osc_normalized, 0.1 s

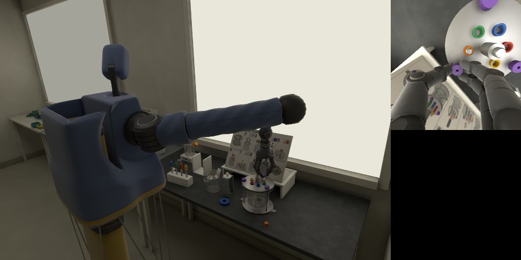R 744 -366 181, 0 0 -100, -85 53 0, 12, tips 0 -18 176, 15 17 178, -15 16 177. Base. Camera -448 -1109 954, 63 71 -33, 73 -68 -6

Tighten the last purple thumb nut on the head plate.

[0.001, 0.002, 0.001, 0.001, -0.001, -0.284, 1.00, 0.000, 0.000, 0.000, 0.000, 0.000, 0.000, 0.000, 0.000, 0.000, 0.000, 0.000, 0.000]
